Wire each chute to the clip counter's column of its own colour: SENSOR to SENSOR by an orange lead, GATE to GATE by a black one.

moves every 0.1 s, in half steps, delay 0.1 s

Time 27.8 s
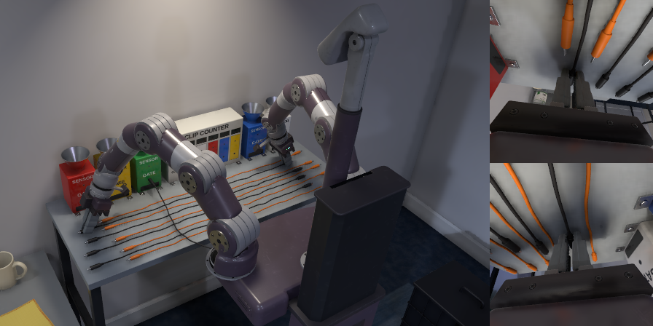C535 R564775652535591522447500585011e563673596 L400776547465591478554501416011e459675529

R510444483499496502500 L513442486499502497500
R517420468500494500500 L524416471501508498500
R526414452498490499500 L533412456501512498500
R535416441497486501500 L541416444501514498500
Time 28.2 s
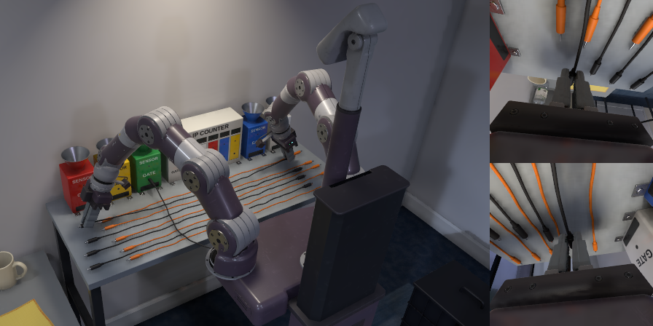C535 R566766649533591523444499583011e566664591 L402766544465591479552500414011e464667524

R540426435497484503500 L545426439500516496500
R544434430497482501500 L550432433500518496500
R546438426496480500500 L550438428500518496500
R546442422495478502500 L553442425500522496500
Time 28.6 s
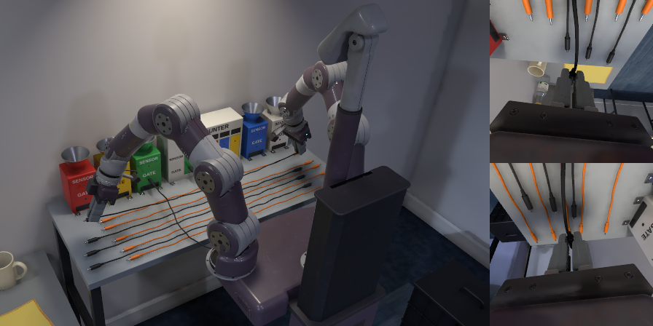C535 R573750636529592527435499576011e575650574 L411750532464592485541501409011e475652511

R545444419495474502500 L554444428500526496500
R536450424495470502500 L553448436500530496500
R525454434495466502500 L549454450500534496500
R509464449495464502500 L538466469501536494500
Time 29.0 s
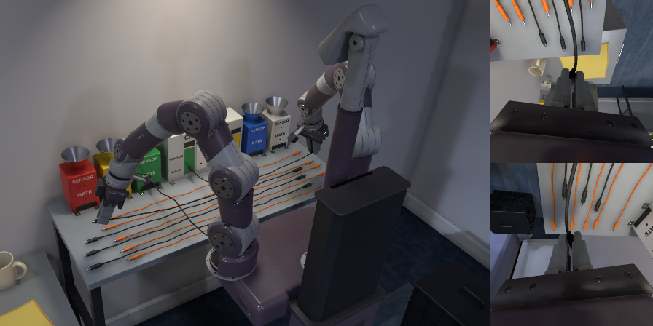C535 R582739620522593529421499562011e585640554 L422739517464593492523500403011e491642498

R496474465495464502500 L530476487501536494500
R485484480495464502500 L521484503501536494500
R476492489495462502500 L516488514500538496500
R469498497495462502500 L511496525500538496500
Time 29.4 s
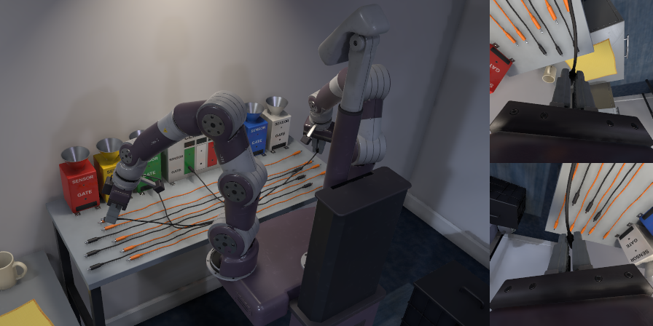C535 R581733611513594531408500539011e589638541 L429733513466594502497500400011e500639492

R462502503495464502500 L507502534500536496500
R457506509497464501500 L503508538500536496500
R452510514497462501500 L500512544499536497500
R448516518497462501500 L497514551500538500500
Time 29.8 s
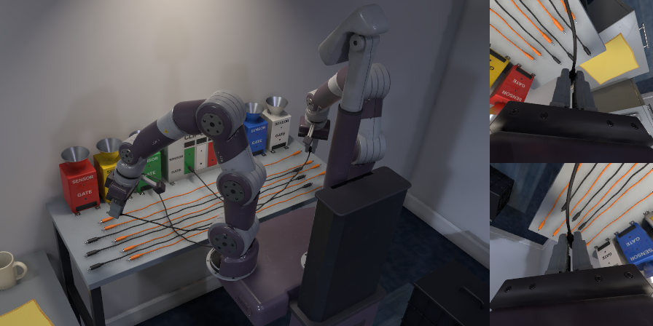C535 R574734612504595530401500513011e589638542 L431734520471595509470500405011e499639493

R444522523499462502500 L496520557502538501500
R439528529503462503500 L493528565504536502500
R432534535504464502500 L488536571504536502500
R424542543505464502500 L483542582505536504500
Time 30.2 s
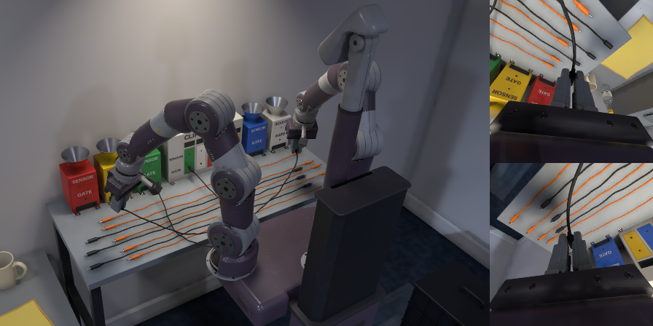C535 R562738617496595530401500486011e585639551 L430739532474595516446500416011e492641497

R421548550507466503500 L479548587506534505500
R422552553508468506500 L478552589508530506500
R424550556508472506500e451534575 L476550588508528506500e470526528
R430548558510474507500e470518543 L473548584510526507500e450544552
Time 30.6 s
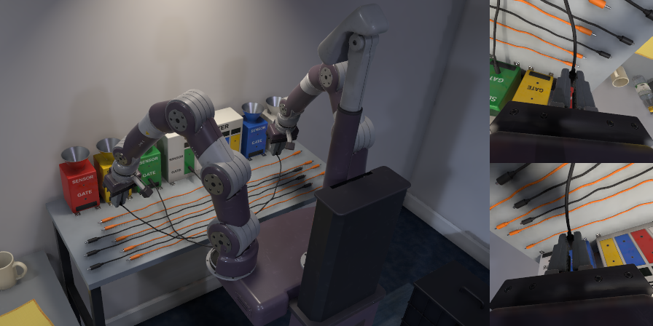C535 R545748627488594531408500462011e575645566 L425749550477594525427500432011e481647507

R437546557510478507500e459544563 L471546579510522507500
R448540551510484507500 L471538566508514506500
R463528543508490506500 L476526548508508506500
R483514523 L487514525
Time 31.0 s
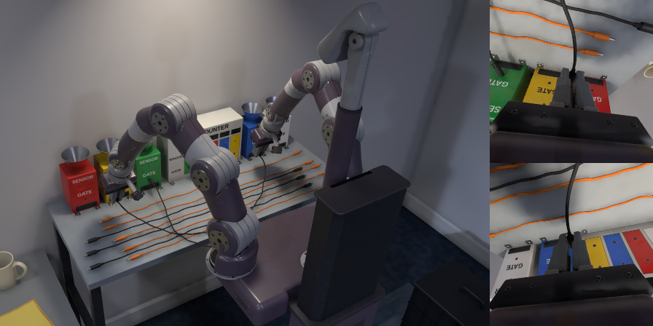C535 R532758639479592534415500448011e566653580 L419759566478592533417500444011e471656518

hold
L501496498
L503498499500500500500
hold
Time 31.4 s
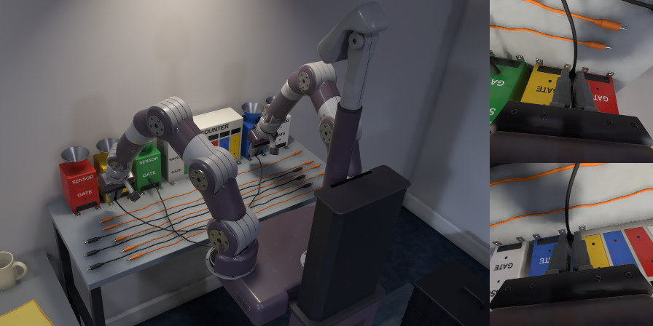C535 R530760642477591535416500446011e565656582 L417761570477591536416500446011e469658519

hold
R479506488 L520504513
R457512479 L537512530
R452520481 L535520535
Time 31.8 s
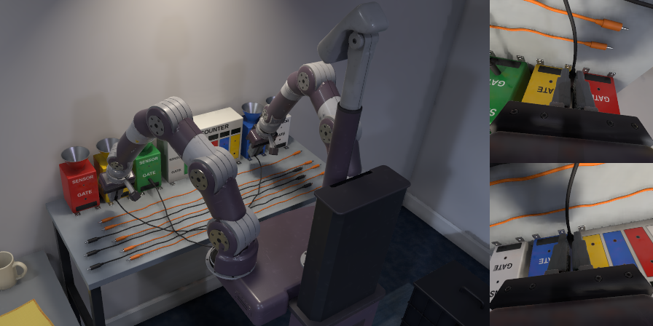C535 R528761642477591535416500446011e564656582 L419761571477591536416500446011e469659520

R458524492 L520522533
R470520504 L507516529
R481510513 L496508524
R489502515 L492502518
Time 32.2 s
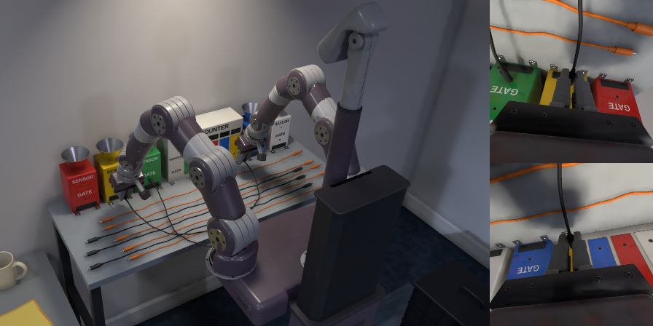C535 R519765640478591535416500446011e558660583 L423766578477591535416500446011e470661526

R492500512 L492498514
R496498509 L493496510
R496498509 L496498509
R493498510 L495498511
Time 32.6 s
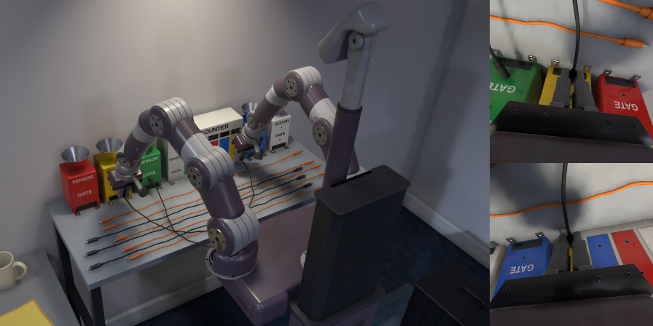C535 R517766643477591535416500446011e557662585 L421766582477591535416500446011e469663528

R492498512 L492498512
R493498510 L493498510
hold
hold
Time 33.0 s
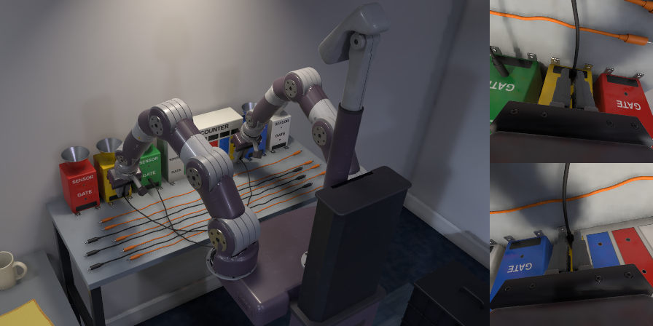C535 R516766644478591535416500446011e556663586 L421766583478591535416500446011e468664529

R492498514 L492498514
R487498520 L487498518
R486498522 L487498520
R487498520 L487498520
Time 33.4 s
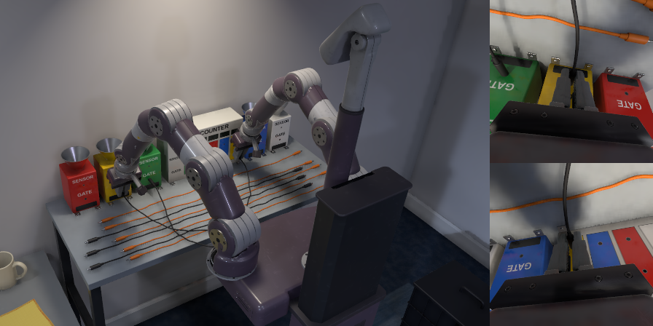C535 R516766645478591534416500446011e555664587 L420766583478591534416500446011e468665530

L491498516
hold
R496498509 L494498508
R498498504 L499498502
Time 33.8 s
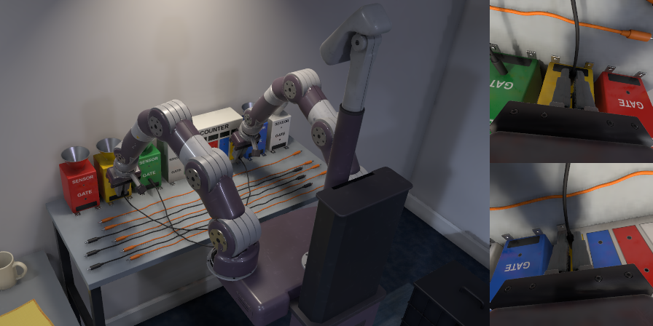C535 R515766645478592534416500446011e555665587 L420766584478591534416500446011e467666530

R501498498 L501498498
R503498497 L503498497
R503498497 L503498497
hold
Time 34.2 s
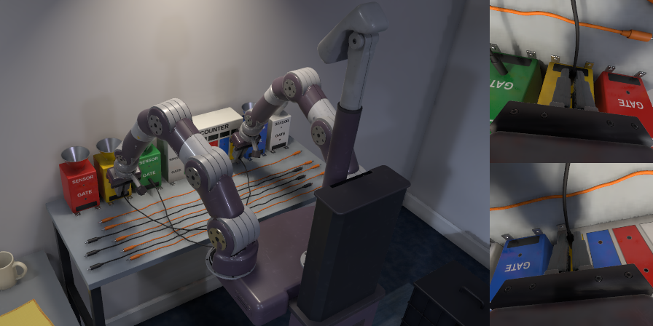C535 R515766645477591535416500446011e556663586 L420766584477591535416500446011e468664529

hold
hold
hold
R505496494
hold
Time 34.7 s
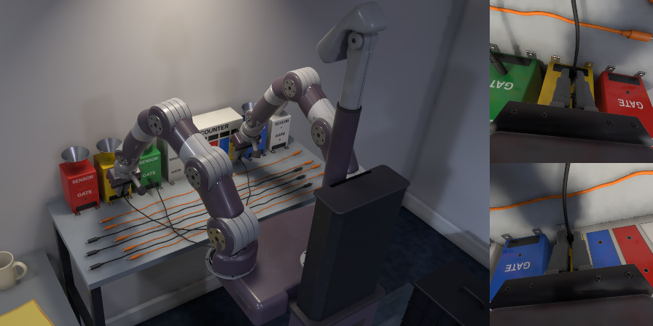C535 R515766645477591535416500446011e556663586 L420766584477591536416500446011e468664529

hold
R505496494500500500510 L502498495500500500510
hold
hold
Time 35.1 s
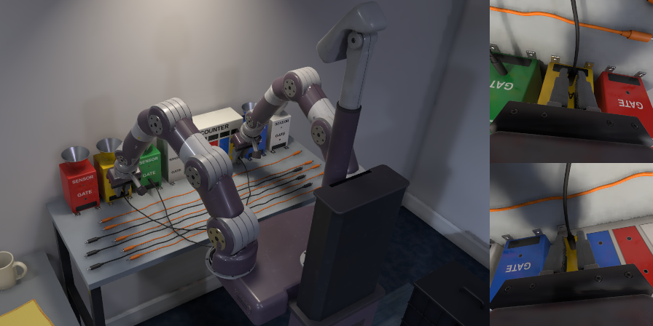C535 R516766645477591536416500446021e556663586 L420766584477591535416500446021e468664529

hold
R501496498 L502496501
R507472490496506498500 L508472493496494498500
R514444478494514495500 L516444479495486498500
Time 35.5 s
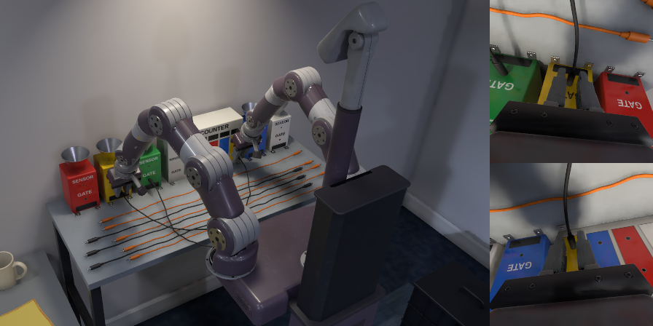C535 R516765644477591535416500446021e556663585 L420766583477591535416500445021e468664529

R531440470494524495500 L520440461494476495500
R547454464493532497500 L517452446494468495500
R559468465493536497500 L511466437494462495500
R567476469495538498500 L508476433495462496500
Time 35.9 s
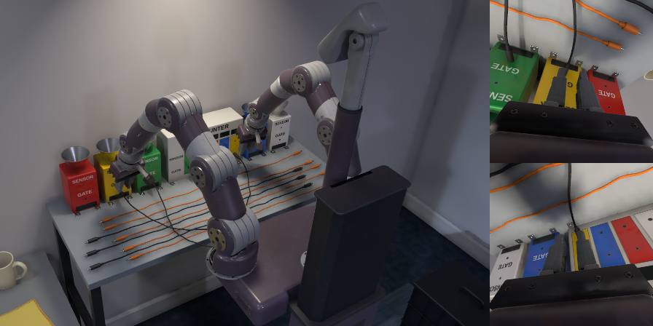C535 R523754638486593534407499463021e560655578 L424755575474593527428500431021e474655524

R572482471495538498500 L507480431495460496500
R573484469495538498500 L506482428495460496500
R574486472495540498500 L503486429495460496500
R572488477495540498500 L499488434497462497500
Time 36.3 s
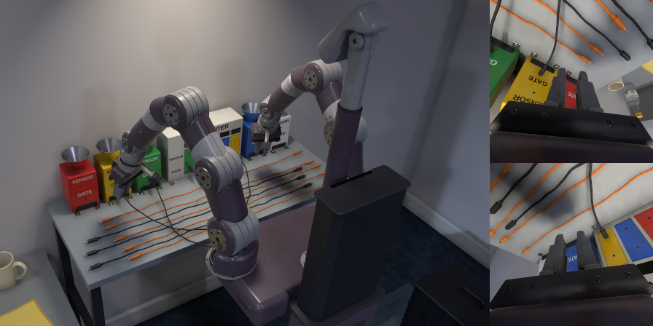C535 R538751632496594534401499490021e567649572 L425751561471594517450500413021e479650517

R569492483496538498500 L497490439497462497500
R564494489498538499500 L492492444498460499500
R559496496498540499500 L489496451498460499500
R556500501501540498500 L484498458497460501500
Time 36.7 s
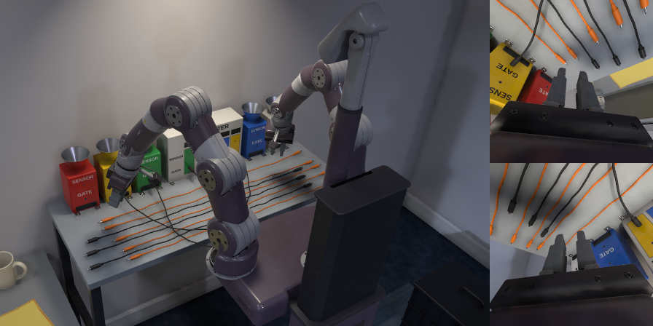C535 R551749629505595531402499517021e572646569 L423749549469595508476501403021e480647513

R553502508503538497500 L479502464499460502500
R549504513503538497500 L477506468498460504500
R544508520503538497500 L474508475499462506500
R540510524503538497500 L471508481499462506500
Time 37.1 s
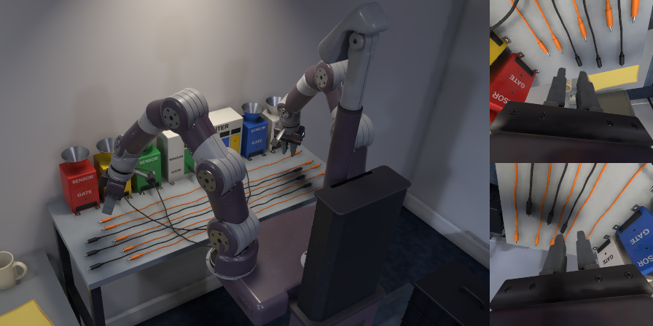C535 R562750631514594530410500544021e574647570 L418750542467594498505500400021e478648512

R536514527504538495500 L470512484498462505500
R534518526505538494500 L471520482498462505500
R532526525507538494500 L472528485497462507500
R530534522506536496500 L475534487497462507500
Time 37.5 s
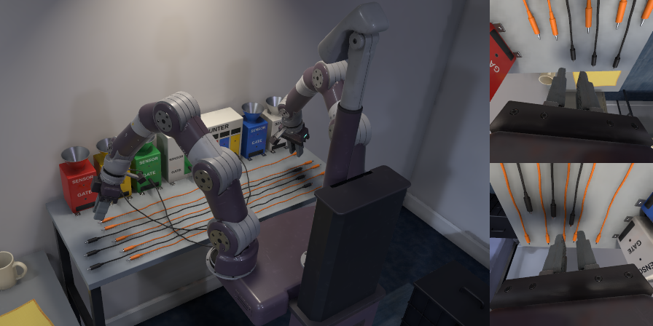C535 R569754637525593527426500567021e574651576 L412754538465593488533500406021e474652515

R521544516504532495500 L482542492498468505500
R515546511504526495500 L489548495498474505500
R506532505503516497500 L495534498498484504500
R502512501
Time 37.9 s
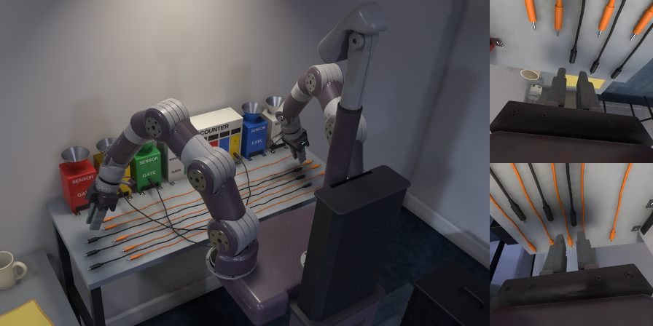C535 R573763640533591523442500582021e571658584 L408764537466591478553500415021e467660520

hold
L503498497
hold
hold
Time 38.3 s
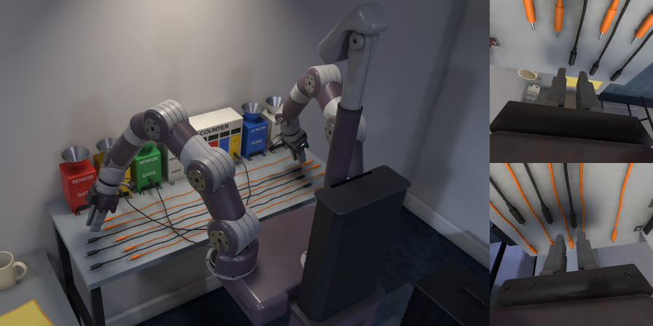C535 R573763640534591524443500582021e571659585 L408764537466591478554500416021e466661521

hold
R499498502 L500498500
hold
hold
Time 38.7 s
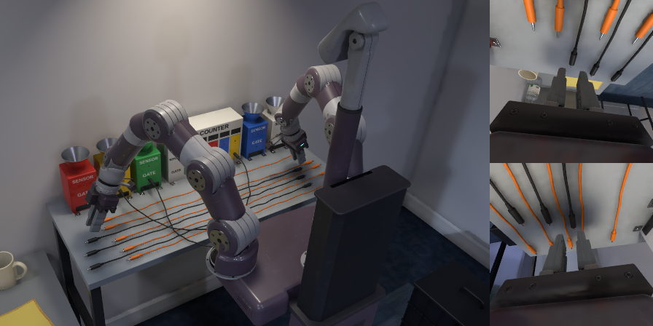C535 R573763641534591523443500582021e570659585 L408764537466591478554500416021e466662521

R500502500498500499493 L503504499
R499510502490502493500 L503522499
R498520504480504487500 L503542499
R497532503478506486500 L502546501
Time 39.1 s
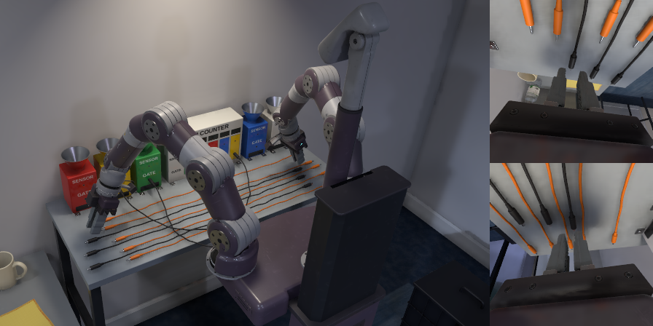C535 R573765641537591518444506583014e569661587 L408768537466591478554500416021e466663522

R497538501482504487500 L502538501
R501536498490502493500 L501526498
R501530498 L502520496
R499516502
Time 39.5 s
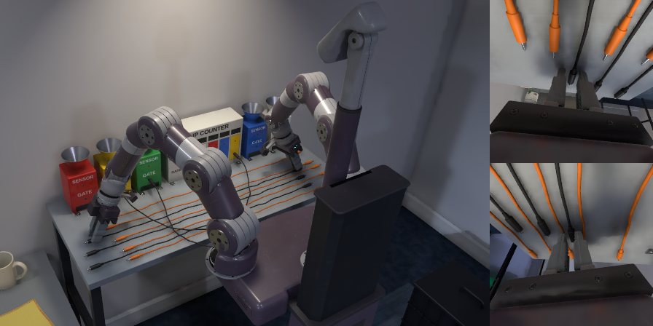C535 R572773642544590507447519583014e565670595 L408776537466591478554499416021e463668524

R496504509 L503502499
R497502507510500507500
R499502502518500513500
R501502498522500514500
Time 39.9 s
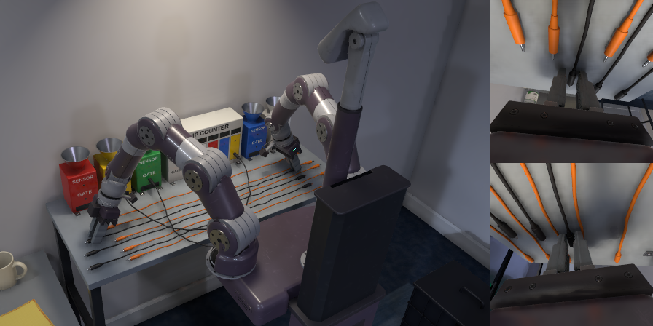C535 R571775643541590511447514584014e565671596 L408776537466591478554500416021e462669524

R501500498520500513500
R501502498512500508500
R500504500
R500504500
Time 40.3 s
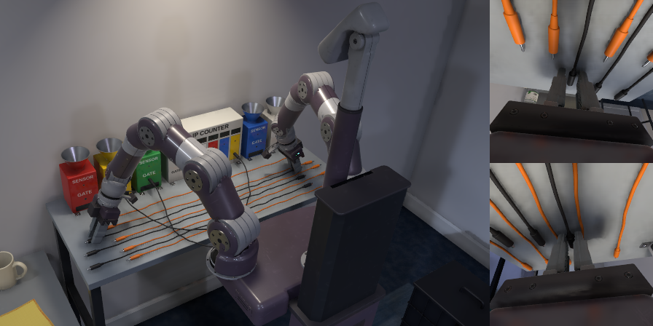C535 R572775643535591522446500584014e567668592 L408776537465591478554500416021e462669524

hold
hold
R500502500500500500487 L503502499500500500479
hold
hold
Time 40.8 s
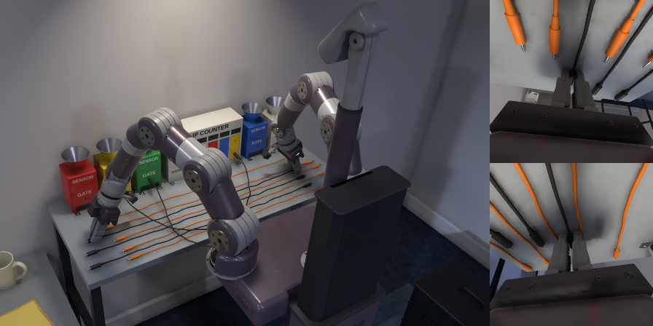C535 R571775643535591522446500584010e567668592 L408776537465591478554501416011e462669524

hold
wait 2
R503472493499498502500 L507470494499502497500
R507438484499496502500 L513436486499504497500
R516410470499492502500 L523408473501510498500
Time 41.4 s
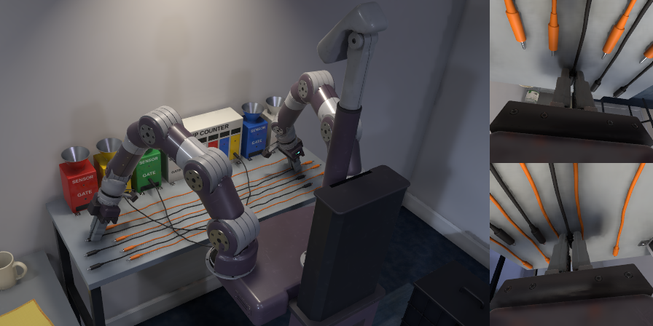C535 R571772642534591522445500584010e568667591 L408772537466591478553500415011e463667523

R525404454499486502500 L531402459501514498500
R532408442497482501500 L539406447501518498500
R538416434496478500500 L544416441502520496500
R543422429495474502500 L550422437500524496500
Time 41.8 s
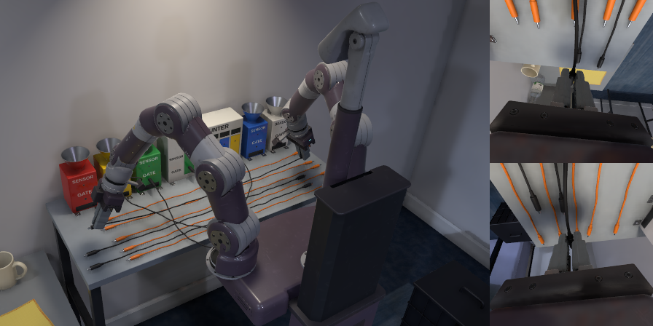C535 R577753632530592526436499577010e575652576 L415753528464592484543501410011e474652513

R545428428495472502500 L558428438500528496500
R540438435495468502500 L569436454501534494500
R531446446495464502500 L578446478501536494500
R519458462495462502500 L584458507501538494500
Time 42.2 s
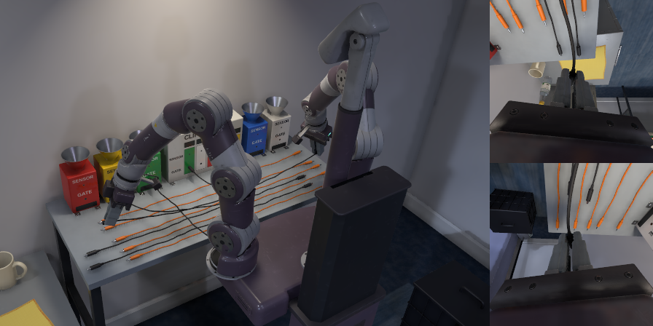C535 R585739618522593530421499561010e585641554 L428739517464593493522501402011e492641498

R508470477495462502500 L590470529499540493500
R499482493493462501500e506486481 L590482549499540493500e538496480
R492490503495462502500 L590490564501538492500e537496477
R486496511495462502500 L588498577501538492500e523500484
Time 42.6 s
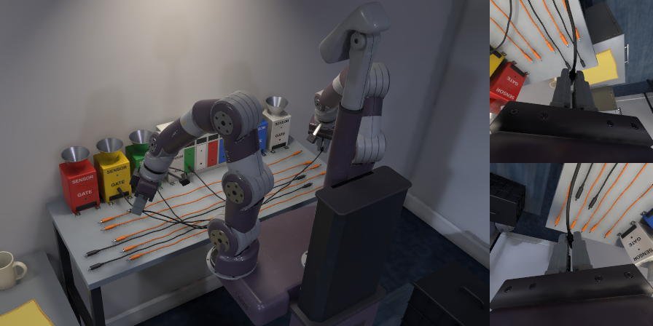C535 R586733614512594531407500536010e589637543 L446733525466594501494499400011e507637490

R483502514497464501500 L586502582501536494500e507504494
R478504519497466501500 L581506584501534494500e495500511
R477508522497468501500 L579510588501534494500e489500524
R475512526497470501500 L574512588501534494500e488502536
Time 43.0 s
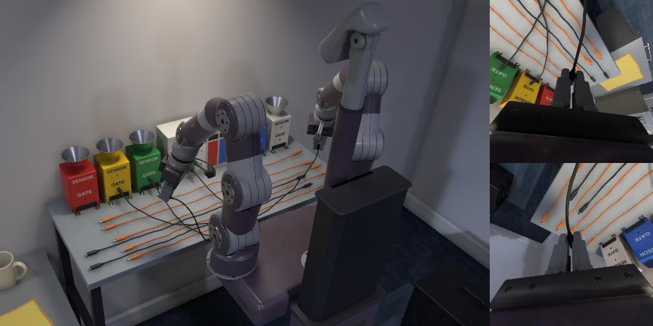C535 R582734617504595530401501511010e589637546 L464734542470595509470499405011e510637489

R474514528499470502500 L574514590502532496500e489504548
R472516529501472503500 L568518592502530496500
R471518531502472501500 L566522593503528499500
R470524533502474501500 L562524596503528499500
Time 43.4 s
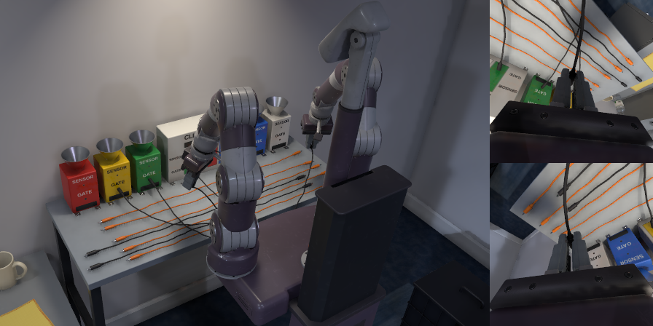C535 R576737624497596529401500490010e587638554 L478737561473595514449499414011e507638499

R467526535504476502500 L560526597504526500500
R465528539505476502500 L557530598504526500500
R462528540505476502500 L552532598505524502500
R461532542505478502500 L550532599505522502500
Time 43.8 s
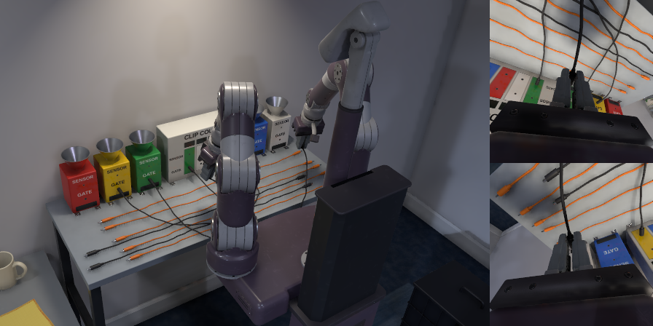C535 R569744632491595530404500472010e585641564 L491744581475595520435499424011e508642516

R461532542505480502500 L545534599505522502500
R460534546507480503500 L541536599507522503500
R456536548507480503500 L537538602507522503500
R455538552509482504500 L529538601509520504500
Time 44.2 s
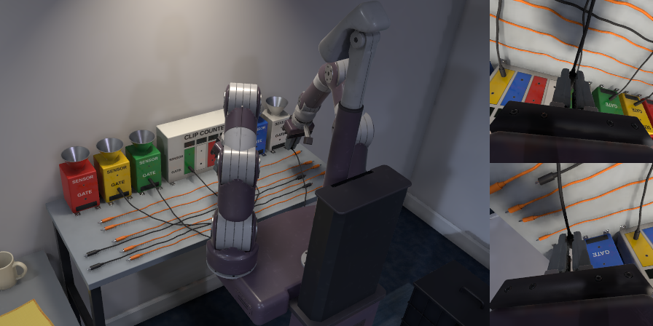C535 R561751642485594532410500457011e581647575 L500751603476594526424499435011e512651532

R456538555508484506500 L518538596509518504500
R460534550508486506500 L506534579509516504500
R468524543508490506500 L494526558510512502500
R481512522 L491514531508506501500
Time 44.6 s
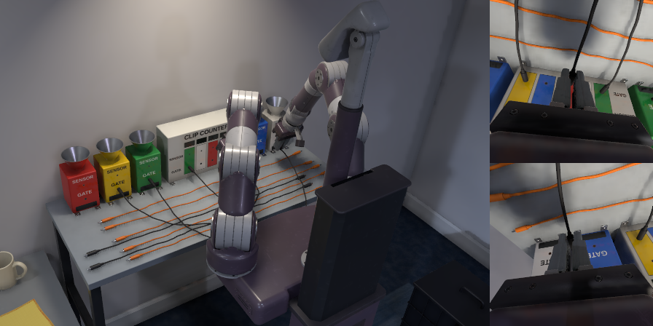C535 R553759654479592534415500447011e577656586 L503759621477592533417499445011e514663546

R493500506 L496502509
hold
R499496497
hold
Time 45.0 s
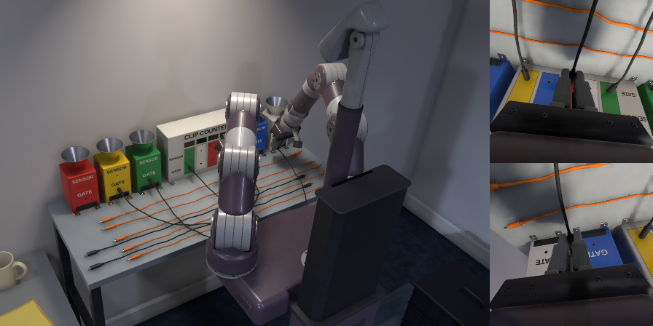C535 R551760656477591535416500446011e576659588 L502761624477591536416500446011e513666548

hold
hold
R500496496
L498498495
hold
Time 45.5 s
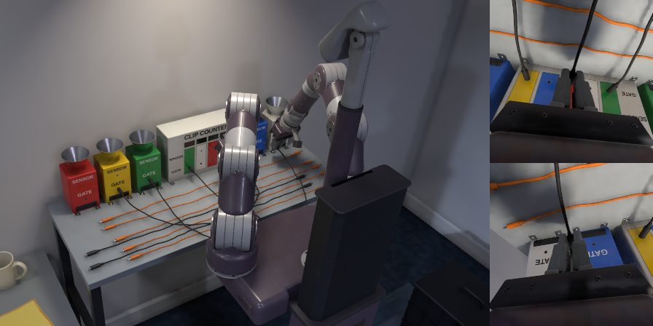C535 R551760656477591535416500446011e576659588 L502761624477591536416500446011e513666548

hold
R499498497
hold
R487502490 L510500507
R465508480 L531508525
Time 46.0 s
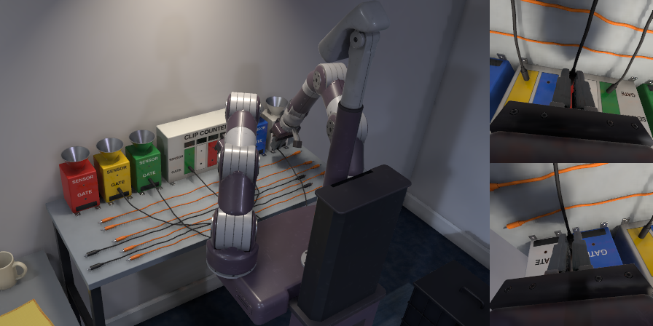C535 R551760656477591535416500446011e576659588 L502761624477591536416500446011e513666548

R453514479 L538516537
R455522488 L527522538
R462520501 L511520534
R474512510 L497514527
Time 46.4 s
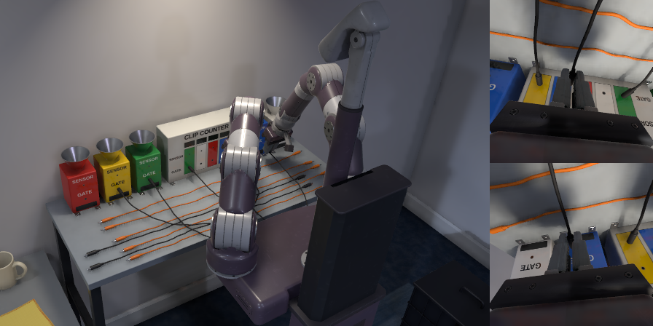C535 R543764653477591535416500446011e571660589 L508764631477591535416500446011e517672553

R484504512 L491504520
R489498510 L489498515
R491498509 L491496511
R493496510 L494498508
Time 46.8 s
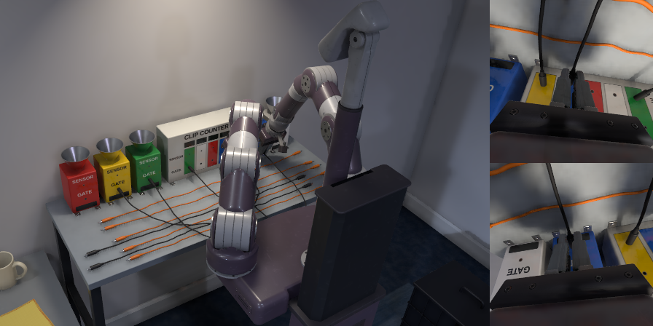C535 R539766655477591535416500446011e569663591 L507766636477591536416500446011e516677556

R494498508 L494498508
R491498509 L491498509
R491498509 L491498511
hold
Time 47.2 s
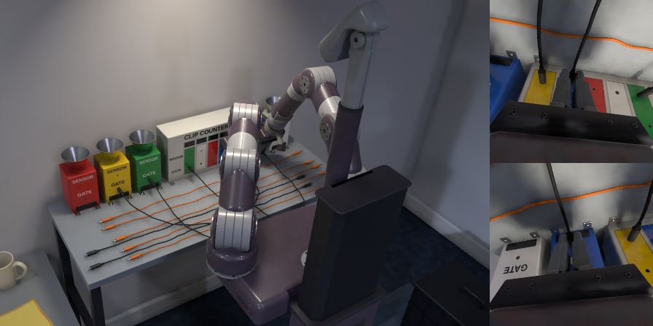C535 R537766657477591535416500446011e568664593 L506766638477591535416500446011e515679558

R495498506 L495498506
hold
hold
R490498513 L492498514
R486498518 L487498518
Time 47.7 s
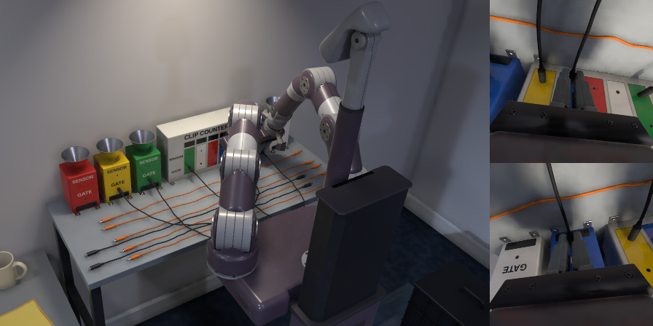C535 R537766658477591535416499446011e568664593 L506766638477591535416500446011e515680558

R485498519 L487498520
R485496519 L487498518
R489496515
R490496513
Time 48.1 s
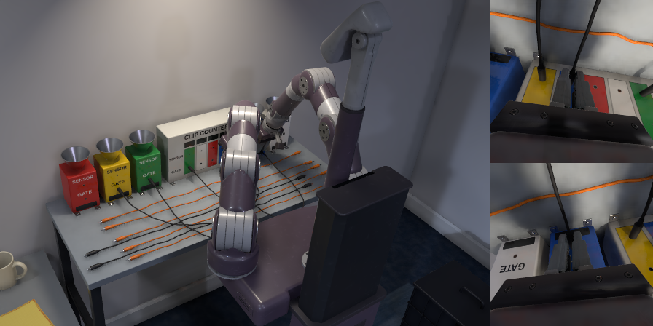C535 R537766659478592534416500446011e567665594 L505766639478591534416500446011e514681559

R494498508 L494498508
R497498501 L499498502
R499498497 L501498498
R501498494 L502498496
